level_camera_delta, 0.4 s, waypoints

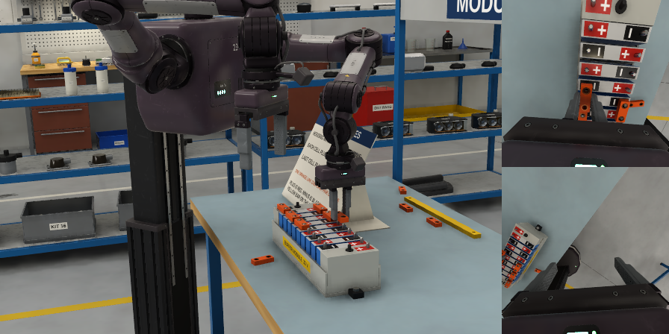R 14 273 1180, 0 100 0, -52 0 -85, 110. L 198 513 1559, 0 100 0, -96 0 -27, 19. Base. Camera 638, -1 24 97, 100 3 0

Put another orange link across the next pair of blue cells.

R500500500 L501502502500500500481 B500500500
